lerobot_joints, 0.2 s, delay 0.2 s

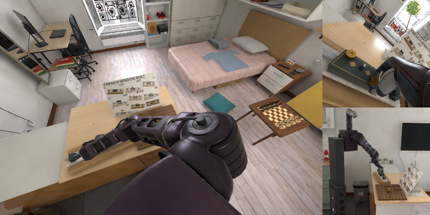R joints 49 -3 -92 52 17 -74 109, 516 42 110, 0 0 -100, 85 -53 0, 17, tips 12 18 104, 13 60 105, 5 36 61, -8 34 54, -19 34 47. Torso joints 919. Base. Head -48 55. Camera 100 -53 810, 38 -43 -82, -74 -67 0
{"j1.pos": 48.8, "j2.pos": -3.2, "j3.pos": -92.0, "j4.pos": 51.9, "j5.pos": 16.5, "j6.pos": -74.2, "j7.pos": 109.0, "grip.pos": 21, "thumb_x.pos": 12.2, "thumb_y.pos": 18.4, "thumb_z.pos": 104.2, "index_x.pos": 12.9, "index_y.pos": 60.3, "index_z.pos": 105.5, "middle_x.pos": 5.1, "middle_y.pos": 36.2, "middle_z.pos": 61.5, "ring_x.pos": -8.4, "ring_y.pos": 33.8, "ring_z.pos": 53.6, "little_x.pos": -18.6, "little_y.pos": 33.5, "little_z.pos": 46.7, "t1.pos": 919.4, "forward.pos": 0.0, "left.pos": 0.0, "turn_left.pos": 0.0, "pan.pos": -47.9, "tilt.pos": 54.9}

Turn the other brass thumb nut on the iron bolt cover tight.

{"j1.pos": 54.5, "j2.pos": 11.2, "j3.pos": -103.0, "j4.pos": 67.5, "j5.pos": 18.6, "j6.pos": -44.3, "j7.pos": 79.3, "grip.pos": 21, "thumb_x.pos": 12.4, "thumb_y.pos": 18.5, "thumb_z.pos": 104.2, "index_x.pos": 12.8, "index_y.pos": 60.3, "index_z.pos": 105.4, "middle_x.pos": 5.1, "middle_y.pos": 36.4, "middle_z.pos": 62.1, "ring_x.pos": -8.5, "ring_y.pos": 34.0, "ring_z.pos": 54.6, "little_x.pos": -17.6, "little_y.pos": 33.4, "little_z.pos": 48.5, "t1.pos": 920.3, "forward.pos": 0.2, "left.pos": 0.1, "turn_left.pos": 0.0, "pan.pos": -47.9, "tilt.pos": 55.0}
